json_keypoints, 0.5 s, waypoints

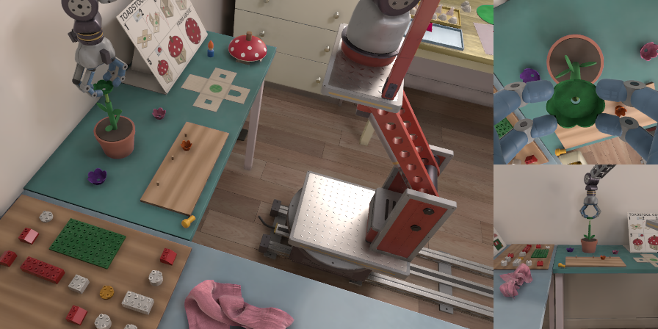R 797 371 232, -1 0 -100, -34 -94 0, 36, tips 18 -26 130, 18 25 130, -18 26 130, -18 -26 130. Camera 236 1086 938, 13 -64 -76, -95 -29 8
{"arm": {"points": [798.2, 370.8, 352.1, 806.5, 396.9, 232.0, 787.3, 344.7, 232.3], "thumb": [18.4, -26.2, 130.4], "index": [18.4, 25.4, 130.1], "middle": [-18.4, 26.3, 130.4], "ring": [-18.4, -26.1, 130.1]}}

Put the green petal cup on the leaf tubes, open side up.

{"arm": {"points": [793.2, 372.6, 336.1, 801.4, 398.1, 216.0, 782.6, 347.0, 216.2], "thumb": [18.4, -25.8, 130.1], "index": [18.4, 24.9, 130.5], "middle": [-18.4, 26.4, 129.8], "ring": [-18.4, -25.6, 130.0]}}
